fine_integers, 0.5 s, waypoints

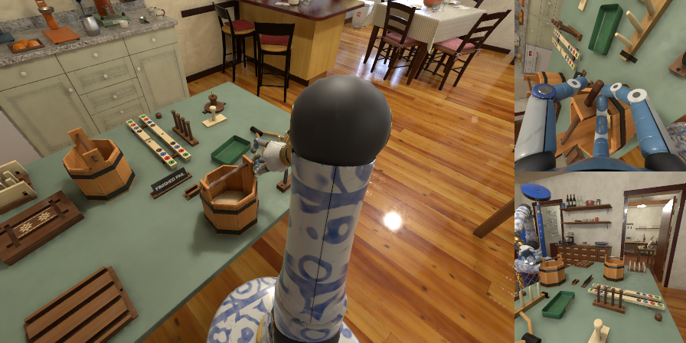R 511 -156 195, 75 20 -64, -62 -14 -77, 18, tips 0 -30 146, 6 6 144, -9 9 143. Base. Camera 11 113 731, 61 -33 -72, -47 -88 0
51078,-15583,19526,-18452,14591,-6688,1817,0,-3000,14604,640,594,14369,-908,864,14278,0,0,0

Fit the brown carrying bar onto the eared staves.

51240,-17604,19258,-18452,14588,-6691,2057,0,-3079,14520,1041,603,14706,-921,861,14274,-6,13,1
